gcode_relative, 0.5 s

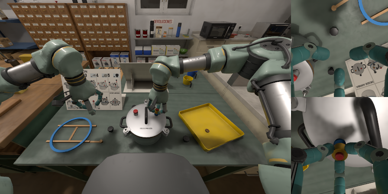R 448 -62 171, 0 0 -100, 80 60 0, 20, tips 0 -18 146, 16 9 146, -15 9 146. L 409 248 229, 0 0 -100, 0 100 0, 34, tips 0 25 133, 22 -12 133, -22 -13 133. Base. Head 0 42. Camera 110 1 577, 74 0 -68, 0 -100 0

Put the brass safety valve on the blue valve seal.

T1 G91 G1 X0.1 Y1.0 Z-5.8 A0.0 B0.0 C0.0 S4.5
T1 M100 (index) -1.0 0.4 -0.3
T2 G91 G1 X0.0 Y0.0 Z0.0 A0.0 B0.0 C0.0 S34.9
